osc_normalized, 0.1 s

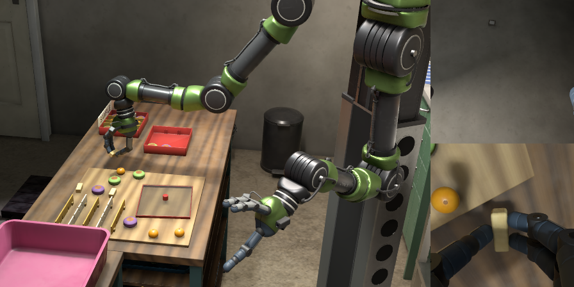R 559 -546 78, 31 -22 -92, 63 -68 38, 12, tips 0 -16 145, 12 13 146, -12 12 147. L 531 383 334, 94 34 0, 0 0 -100, 126, tips 0 75 145, 12 -74 147, -12 -74 147. Base. Camera 946 1251 1023, -35 -82 -45, -92 38 3

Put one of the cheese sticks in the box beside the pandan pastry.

[-0.060, -0.067, 0.002, -0.050, 0.068, 0.225, 1.00, 0.000, 0.000, 0.000, 0.000, 0.000, 0.000, 0.000, 0.000, 0.000, 0.000, 0.000, 0.000, 0.000, 0.000, 0.000, -1.00, 0.000, 0.000, 0.000, 0.000, 0.000, 0.000, 0.000, 0.000, 0.000, 0.000, 0.000, 0.000]
